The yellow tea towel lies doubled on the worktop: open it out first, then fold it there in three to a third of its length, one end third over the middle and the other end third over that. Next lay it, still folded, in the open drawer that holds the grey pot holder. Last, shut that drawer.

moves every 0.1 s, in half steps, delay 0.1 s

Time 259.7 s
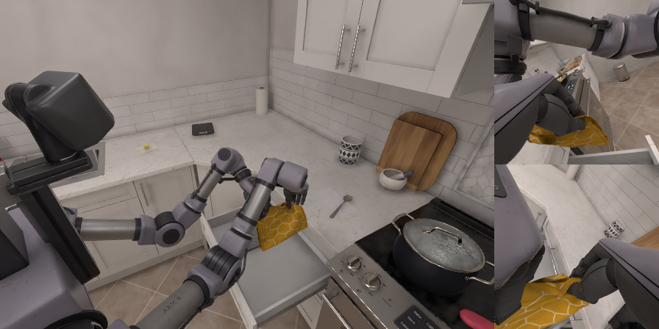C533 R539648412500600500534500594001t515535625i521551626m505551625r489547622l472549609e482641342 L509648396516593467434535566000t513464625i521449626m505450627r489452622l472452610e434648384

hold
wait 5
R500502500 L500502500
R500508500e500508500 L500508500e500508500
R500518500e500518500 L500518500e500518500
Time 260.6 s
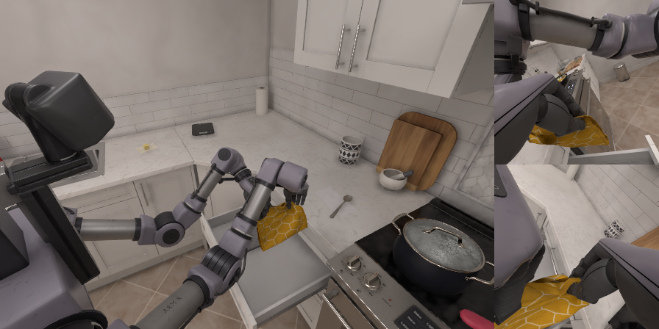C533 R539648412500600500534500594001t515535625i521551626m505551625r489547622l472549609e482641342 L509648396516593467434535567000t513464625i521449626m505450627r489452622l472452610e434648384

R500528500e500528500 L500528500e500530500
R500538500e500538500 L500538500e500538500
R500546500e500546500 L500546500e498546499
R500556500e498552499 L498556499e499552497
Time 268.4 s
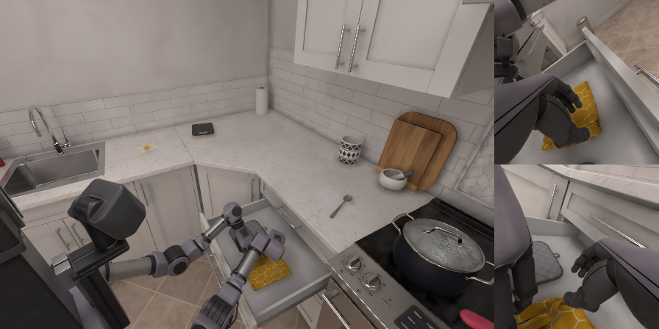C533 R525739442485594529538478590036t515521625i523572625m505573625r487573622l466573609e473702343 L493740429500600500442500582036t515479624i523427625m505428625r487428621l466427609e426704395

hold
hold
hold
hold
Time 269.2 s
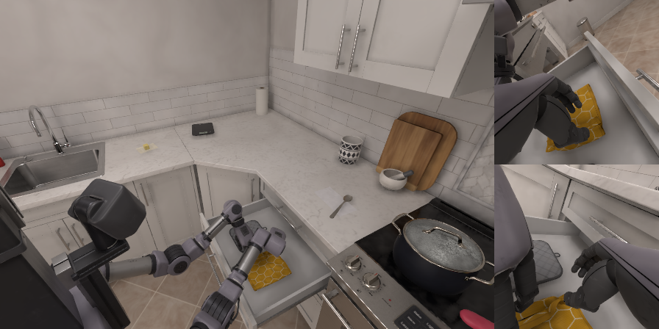C533 R525737441485596525537482591036t515521625i523572625m505573625r487573622l466573609e474700344 L493738429500600500442500582036t515479624i523427625m505428625r487428621l466427609e427704395

hold
B501501500
R498500495 B503501500
R496500489 B505502501
R496500482 B508504501
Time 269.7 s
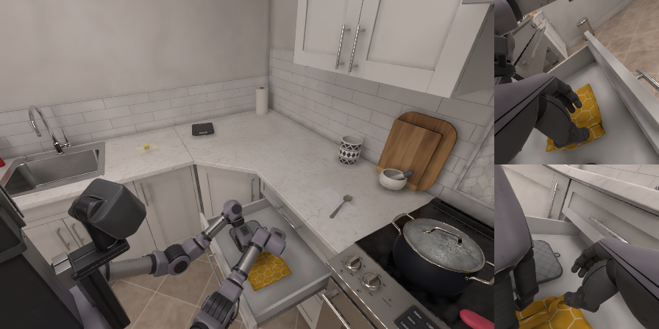C533 R525737441485596525537482591036t515521625i523572625m505573625r487573622l466573609e474701344 L493738429500600499442500582036t515479624i523427625m505428625r487428621l466427609e427704396

R496500478 B510505501
R493500474 B512506502
R494498472 B513506502
R493500470 B514506502
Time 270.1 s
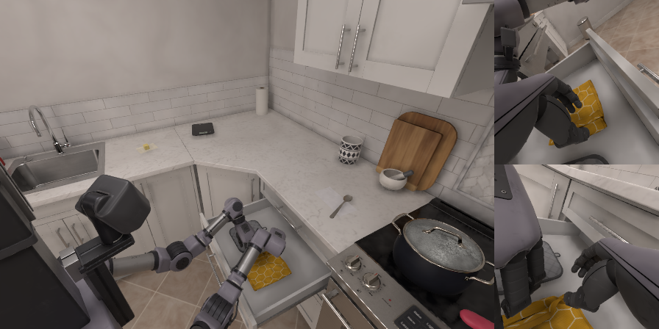C533 R525737441485595526537482591036t515521625i523572625m505573625r487573622l466573609e472709347 L494738435500600500442500581036t515479624i523427625m505428625r487428621l466427609e429704401

R493502470 B514506502
R493500470 B513506502
R494500472500502500500 B512506501
R494500477 B510505501
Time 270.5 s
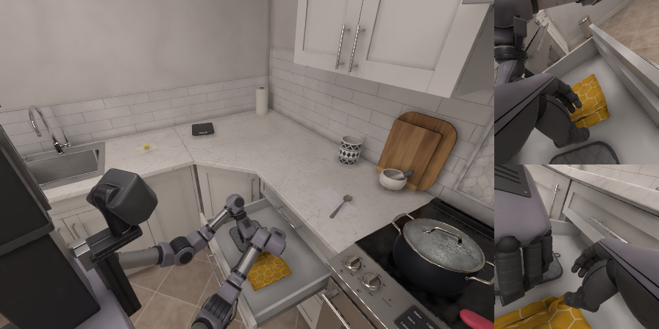C533 R525737441485595525536482591036t515521625i523572625m505573625r487573622l466573609e471713349 L496738440500600499441501581036t515479624i523427625m505428625r487428621l466427609e430704406

R494502481 B508504501
R496500487 B506503501
R497500492 B504502501
hold
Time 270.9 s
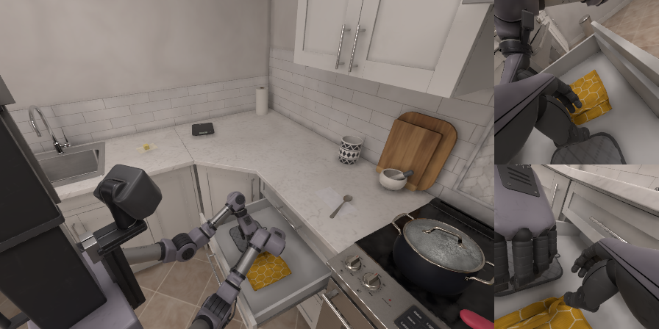C533 R525737441485595526537481591036t515521625i523572625m505573625r487573622l466573609e470717352 L496738444500600499441500581036t515479624i523427625m505428625r487428621l466427609e431704410

hold
hold
hold
hold
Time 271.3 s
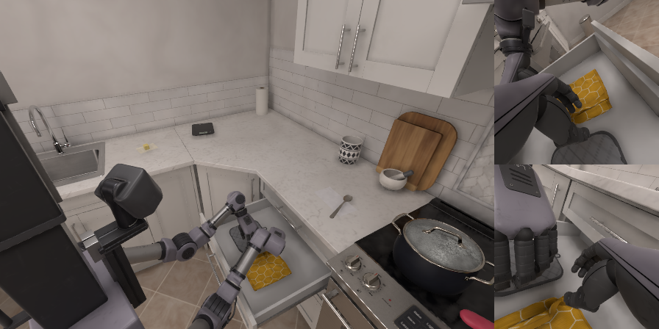C533 R525737441485595525537482591036t515521625i523572625m505573625r487573622l466573609e470717352 L496738445500600499441500581036t515479624i523427625m505428625r487428621l466427609e431704410

hold
R505506489493500496500t500501500i500501501r500499500l500499500 L505504489504502502500t500502500i500498500m500497500r500497500l500498500
R514512478485502490500t500502500i500500501m500498500r500498500l500498500 L511510479507504504500t500501500i500499500m500499500r500499500l500499500
R518516469478502486500t500502500m500499500 L517516471510506507500t500504500i500496500m500496500r500496500l499496500
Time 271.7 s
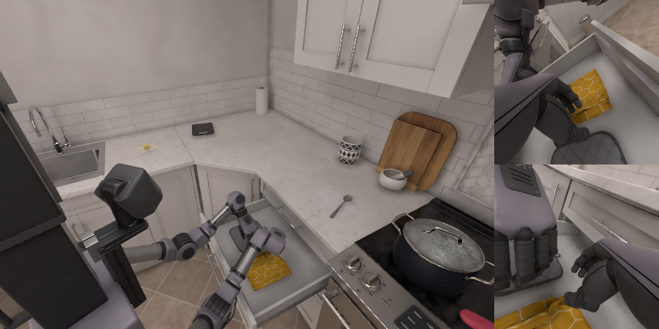C533 R525737441486596524537483591036t515522625i523573625m505573625r487572622l466573609e470717352 L497738444500600500441499581037t515479624i523427625m505427625r487427621l466426609e431704409

R521520463474502485500t500507499i500496499m500498500r500498500l500498500 L522518466512506508500t500501500i500499500m500499500r500499500l500499500
R522520466474502485500t500501500i500497500m500498500 L521518468512506508500t500504500i500497500m500496500r500496500l499496500
R519524467476502486500t500505499i500496499 L518522469510506507500t500507500i501494500m500494500r499494500l499495500
R516532472484502492500t500498500i500499500 L514528471t500509500i501492500m500492500r499492500l499494500
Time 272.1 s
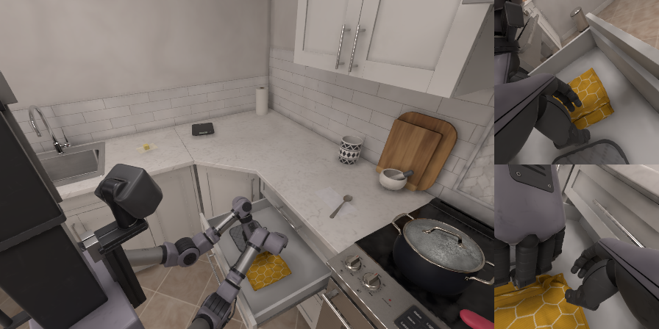C533 R530742432497600505537496593029t515526624i523570625m505570625r487570622l467571609e470716353 L501742437494599509446489583045t515483624i523423625m505423626r487423621l465422609e436703401

R514542478493500496500 L512534477
R511544483 L509534482l499497500
R505540489 L506530488
R503538495 L504528493l500498500
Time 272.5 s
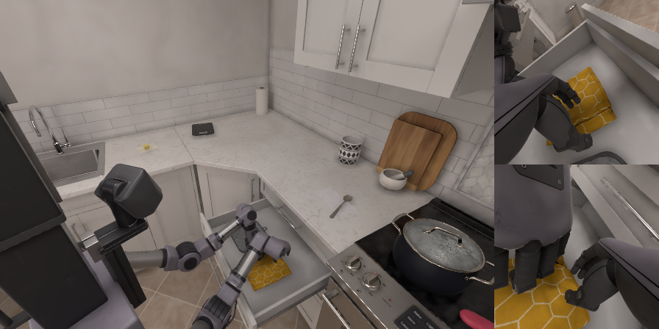C533 R533749428500600500537500593030t515525624i522569625m505569625r487570622l467571609e470719350 L503748433493599510447487584059t515490624i524416625m505416626r486416621l464417609e437705399

R501536498 L502526496
R500528500 L501520498
R500518500 L501514498
R500510500
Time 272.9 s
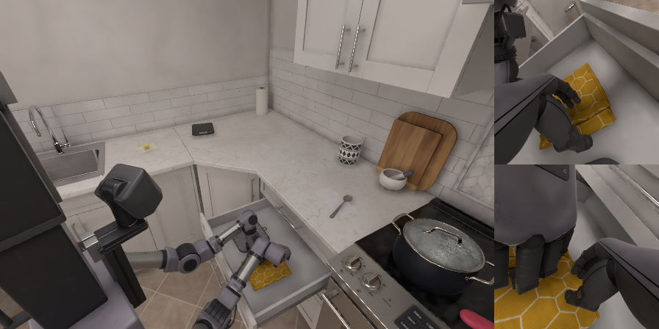C533 R533756427500600500537500593030t515525624i522569625m505569625r487570622l467571609e470721349 L503753432493599510447487584060t515491624i524416625m505416626r486416621l464415609e437706398

hold
hold
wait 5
R500502500
R500506500
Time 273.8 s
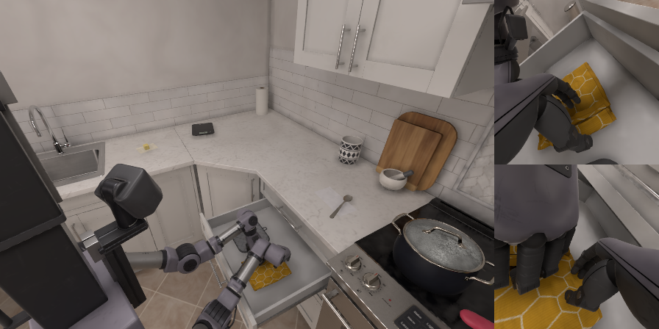C533 R533757427500600500537500593030t515525624i522569625m505569625r487570622l467571609e470721348 L504754432493599510447487584060t515491624i524416625m505416626r486416621l464415609e437706398

R500510500
R500510500
R500510500
R500510500
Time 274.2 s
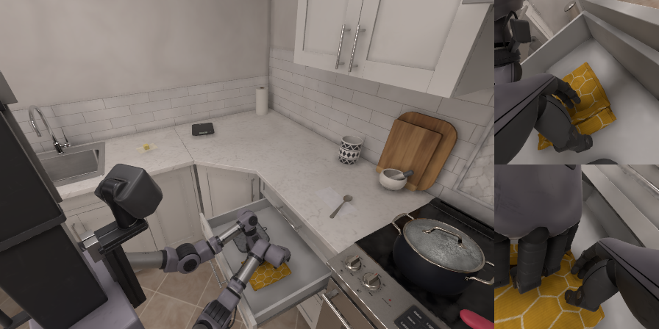C533 R533759427500600500537500593030t515525624i522569625m505569625r487570622l467571609e470721348 L504754432493599510447487584060t515491624i524416625m505416626r486416621l464415609e437706398

R500510500
R500500500
R499498497
Rm500501501
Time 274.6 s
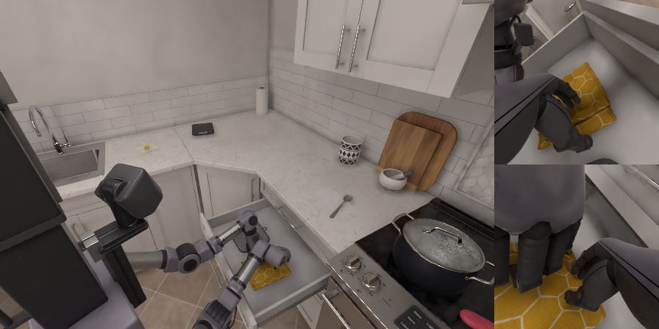C533 R533760427500600500537500593030t515524624i522569625m505568625r487570622l467571609e470721348 L504754432493599511447487584060t515491624i524416625m505416626r486416621l464415609e437706398

hold
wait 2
R500502500 L499506502
R500504500m500501500 L498512504
L497518505
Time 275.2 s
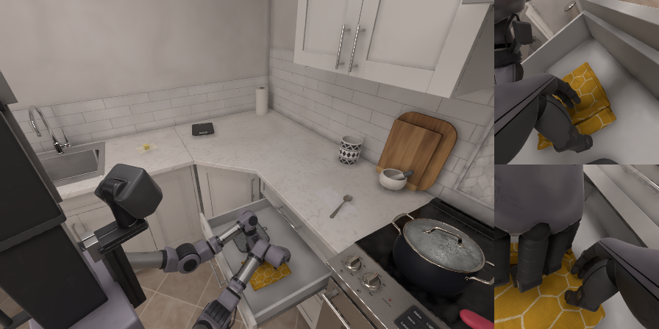C533 R533759427500600500537500593030t515524624i522569625m505569625r487570622l467571609e470721348 L504754432493599510447487584060t515491624i524416625m505416626r486416621l464415609e437706398

L496518507
L494512512
L489504517
Ri500501500 L490500520
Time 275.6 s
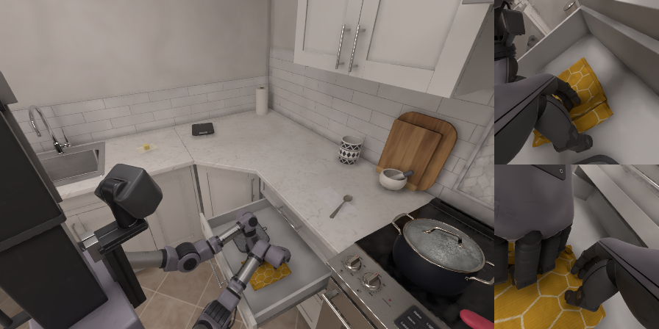C533 R533760427500600500537500593030t515524624i522569625m505569625r487570622l467571609e470721348 L503758434493599510447487584060t515491624i524416625m505416626r486416621l464415609e436706399

L490500520
Rt500500501 L490500520
Rm500502501 L487500520
L487500520
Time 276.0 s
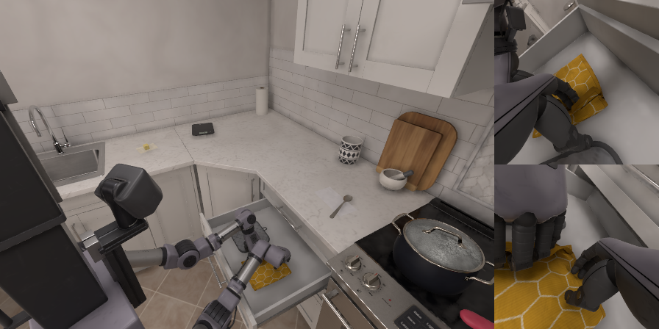C533 R533760427500600500537500593030t515524625i522569625m505569625r487570622l467571609e470721348 L500757438493599510447488584060t515491624i524416625m505416626r486416621l464415609e435705403

L490500520
L490498520
L490496520
L489498521
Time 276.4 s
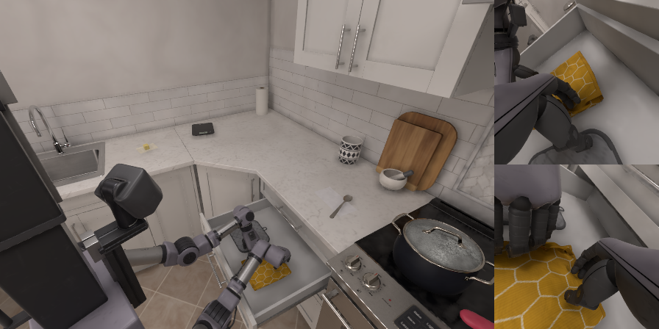C533 R533760427500600500537500593030t515525625i522570625m505569625r487570622l467571609e470721348 L499757442493599510447488584060t515491624i524416625m505416626r486416621l464415609e434704405

Rt499500499 L490498520
L493498514
L495498511
hold
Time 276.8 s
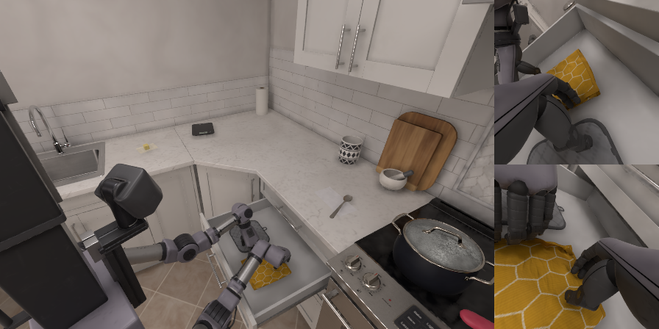C533 R533760427500600500537500593030t515525624i523570625m505569625r487570622l467571609e470721348 L497757446493599510447488584060t515491624i524416625m505416626r486416621l464415609e433702408

Rt500499500
hold
hold
R498488499 L497486501
R498470499 L496468503t500498500i500502500m500502500r500502500l500502500
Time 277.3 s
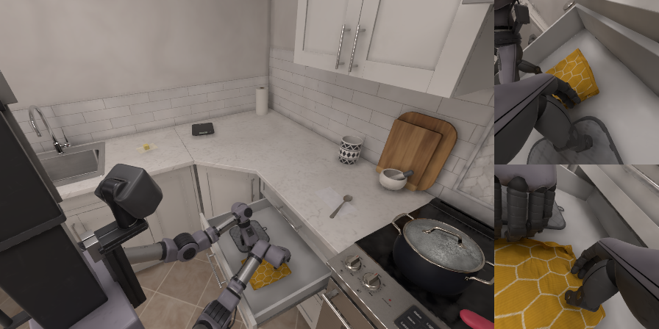C533 R533760427500600500537500593030t515524624i523570625m505569625r487570622l467571609e470721348 L496757447493599510447488584060t515491624i524416625m505416626r486416621l464415609e433702409

R498448499m500501500 L495448504496496495500t500496500m500501500r500504500l501505500
R499430497501498503500t500499500i500501500r500502500l500501500 L494432504491492491500t500491500i500505500m500503500r501506500l501506500
R496414495502496505500 L491418500483486480500t500498500i500502500m500503500r500502500l500502500
R496404491501494507500t500498500i500502500m500501499r500502500l500502500 L487408495478482473500t500497500i500505500m500506500r500503500l501503500
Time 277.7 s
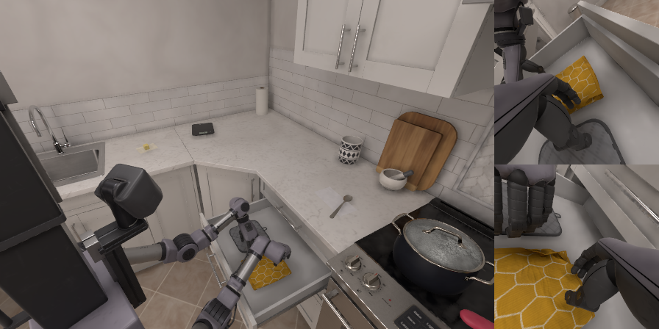C533 R533748427499600501537500593032t515523624i523570625m505571626r487571622l467571609e470719350 L495744447498600506443494582051t515485625i524420625m505418626r486421621l465421609e430706410

R496404482502494505500 L472412497473476473500t500496500i500505500m500505500r500505500l501505500
R498406472504496505500m500501500 L457424496474472476500t500496500i500505500m500506500l501505500
R499416454506502501500 L431446494479464485500t500496500i500505500m500506500r500505500l501504500
R501428440505508498500 L411466493484458492500t500499500i500501500m500501500
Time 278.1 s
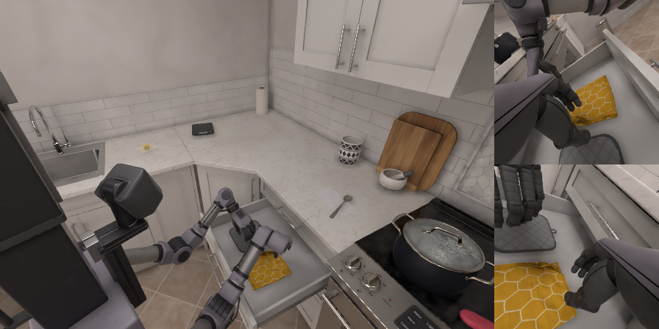C533 R532730423496600503534499594035t515522624i523572625m505572625r487572622l467572609e473716351 L491729446515599493432516572043t515482625i523425625m505424626r487425621l466425609e422713413

R502444434505510496500 L403482493485456495500t500493499i500504499m500502499
R504454435505512494500 L400488494488454494500t500499500i500501500m500501500
R503470441505510496500 L406494495492454494500t500498500i500501500m500501500
R505480442505510496500 L410498492495454493500t501493499i500504500m500503500
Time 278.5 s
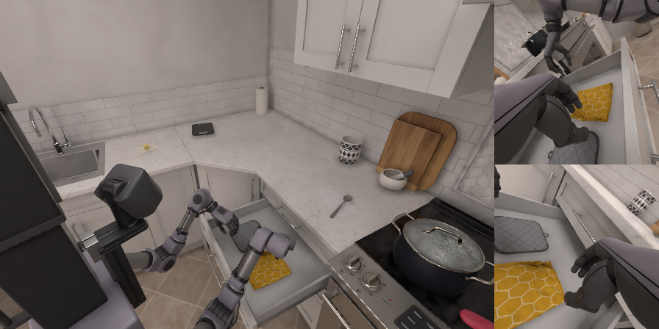C533 R532717411499600508539493592035t515522624i523572625m505572625r487572622l467572609e473719349 L472723445523597490415525546034t515477624i523428625m505428625r487428621l466427609e400729413

R505484442505510496500 L411500490496454491500t500501500i500501500m500501500
R504486444505510496500 L411500493496454491500t500502500i500499500
R503486445505508496500 L417506500497454492500m500499500
R504484444507508495500 L425516507499452493500
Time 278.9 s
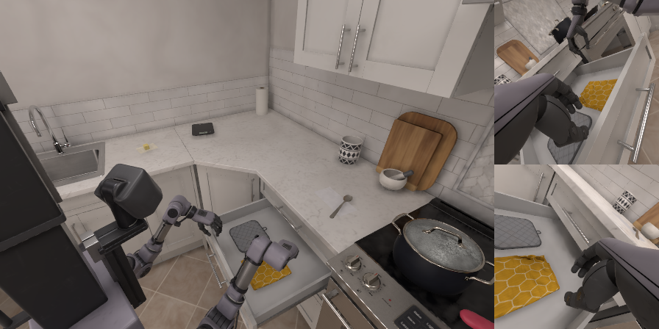C533 R533713399503599511546488588035t515522624i523572625m505572625r487572622l467572609e472724344 L454722444531595496406532515033t515477624i523429625m505429625r487428621l466427609e370737412

R504484444505508496500 L441532515498454495500
R506484440505510496500 L450544524500454496500
R507484443505510496500 L454552533502452496500
R505484442505510494500 L455556535502452496500
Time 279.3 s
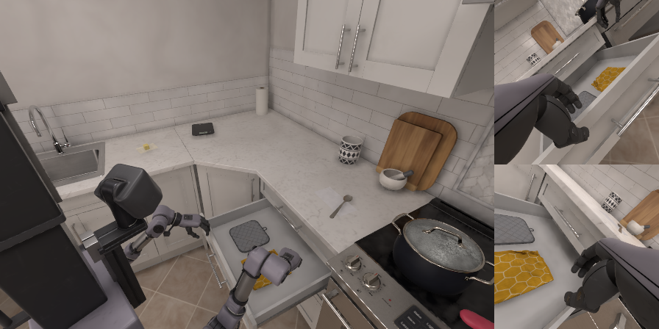C533 R534710387508598515550483585035t515522624i523572625m505572625r487572622l467572609e474728338 L441728447535593506408536483035t515478624i523428625m505428625r487428621l466427609e343736406

R504484444505510494500 L454556528502452496500
R504484444506510496500 L449552517503454495500
R505488446505508496500 L439540492506460492500
R504488448505508496500 L427528467511466488500
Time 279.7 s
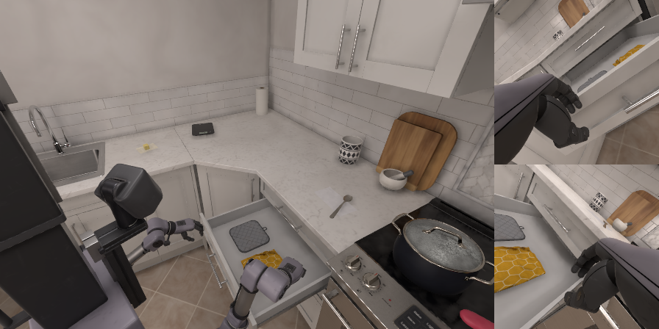C533 R535707376513597519556477580035t515522624i523572625m505572625r487572622l467572609e478732330 L431738453534592519420539454035t515478624i523428625m505428625r487428621l466427609e335739392

R501490449505508496500 L415520446514468487500
R500492451505508496500 L414516436514472487500
R503494459504506497500 L430512444513478488500
R503494472503504499500 L452508462509484491500
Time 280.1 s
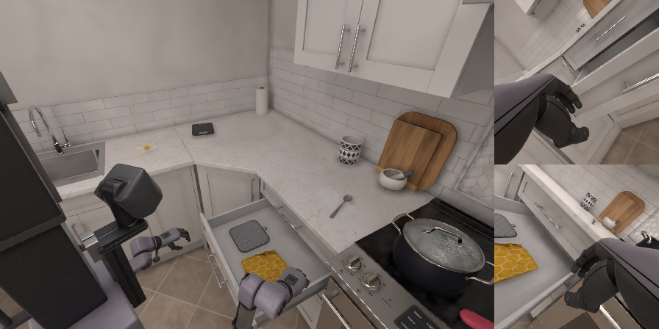C533 R536704365517596522559472576035t515522624i523572625m505572625r487572622l467572609e483736319 L415742444537587534436550441035t515478624i523428625m505428625r487428621l466427609e317733368

R504496488 L475506483
hold
R501498503 L499502502
hold
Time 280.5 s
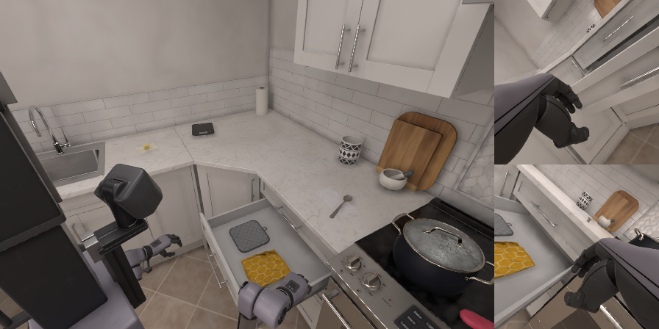C533 R536703361518596523560471574035t515522624i523572625m505572625r487572622l467572609e486737313 L408743439538584540443555439035t515478624i523428625m505428625r487428621l466427609e311727358

hold
B500500499
B504503489
B510508472
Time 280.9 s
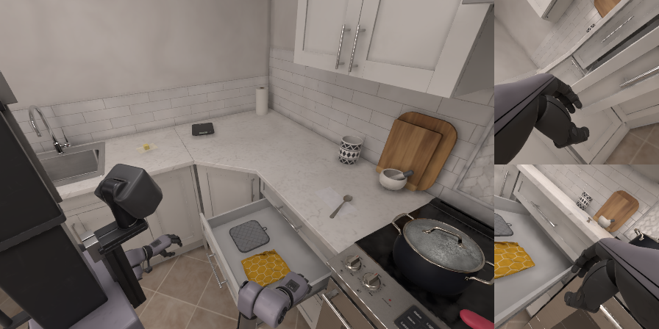C533 R536703361518596523561471574035t515522624i523572625m505572625r487572622l467572609e486737313 L409743439538584540442555439035t515478624i523428625m505428625r487428621l466427609e312728360

B516513455
B520516444
B521516441
B519514448
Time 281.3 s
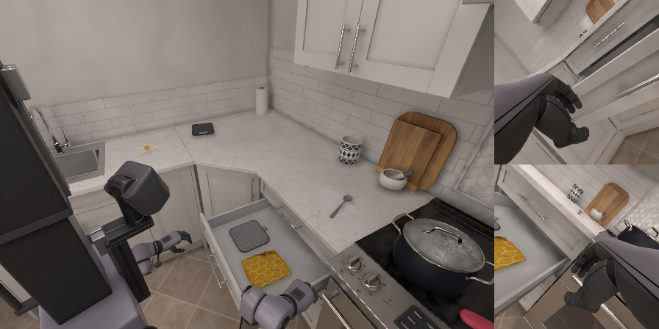C533 R541703353520596521568471567035t515522624i523572625m505572625r487572622l467572609e485737310 L423743445542584536436555446035t515478624i523428625m505428625r487428621l466427609e317728375

B513510464
B506504484
hold
hold
